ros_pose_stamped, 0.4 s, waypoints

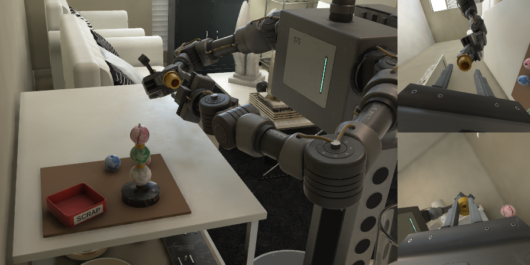R 491 -126 1090, 10 89 45, 95 4 -30, 22. L 485 -41 1091, 6 -100 -2, 37 4 -93, 50. Base. Camera 852 989 1483, -34 -83 -43, -93 36 4
right_pose: {position: {x: 0.4914, y: -0.1263, z: 1.0905}, orientation: {x: -0.444, y: -0.278, z: -0.531, w: 0.666}}
right_gripper: {position: 0.0217}
left_pose: {position: {x: 0.4855, y: -0.0411, z: 1.0910}, orientation: {x: 0.114, y: 0.706, z: -0.682, w: 0.152}}
left_gripper: {position: 0.0496}
base: {forward: 0.0000, left: 0.0000, turn_left: 0.000}

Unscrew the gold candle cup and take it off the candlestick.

right_pose: {position: {x: 0.4893, y: -0.1265, z: 1.0924}, orientation: {x: -0.435, y: -0.272, z: -0.534, w: 0.672}}
right_gripper: {position: 0.0128}
left_pose: {position: {x: 0.4862, y: -0.0868, z: 1.0898}, orientation: {x: 0.114, y: 0.697, z: -0.691, w: 0.154}}
base: {forward: -0.0001, left: 0.0000, turn_left: 0.000}
